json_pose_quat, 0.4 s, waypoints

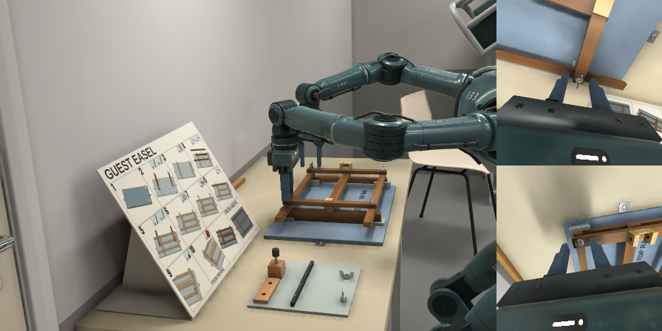R 564 -65 863, 0 0 -100, -100 -6 0, 39. L 566 232 861, 0 -1 -100, -4 100 -1, 39. Base. Camera 214 1632 1323, 30 -92 -26, -95 -29 -6
{"right": {"position": [0.564, -0.065, 0.863], "rotation": [0.001, 0.729, -0.684, 0.001], "gripper": 0.039}, "left": {"position": [0.566, 0.232, 0.861], "rotation": [0.000, 0.022, -1.000, 0.004], "gripper": 0.039}, "base": [0.000, 0.000, 0.000]}

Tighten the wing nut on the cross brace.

{"right": {"position": [0.564, -0.065, 0.862], "rotation": [0.000, 0.955, -0.297, 0.001]}, "left": {"rotation": [0.001, 0.453, -0.891, 0.004]}}
